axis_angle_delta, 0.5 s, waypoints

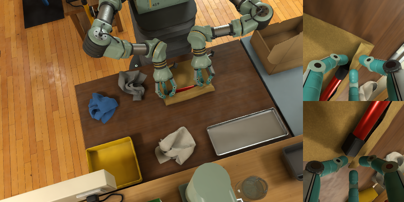R 508 -113 834, 57 0 -82, 82 0 57, 23, tips 0 -20 147, 17 10 146, -17 10 146. L 498 82 832, 57 0 -82, 40 87 28, 24, tips 0 20 147, 17 -10 147, -17 -10 147. Base. Camera 1037 -252 1953, -42 5 -91, 27 96 -7

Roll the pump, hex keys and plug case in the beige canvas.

right position: 0.8 0.1 -0.5; rotation: 0.44 -0.36 0.82 0.1; gripper: 2.4; thumb: 0.0 0.0 0.0; index: 0.0 0.0 0.0; middle: 0.0 0.0 0.0
left position: 0.7 -0.1 -0.6; gripper: 2.4; thumb: 0.0 0.1 0.0; index: 0.0 0.0 0.0; middle: 0.0 0.0 0.0
base: 0.0 0.0 0.0
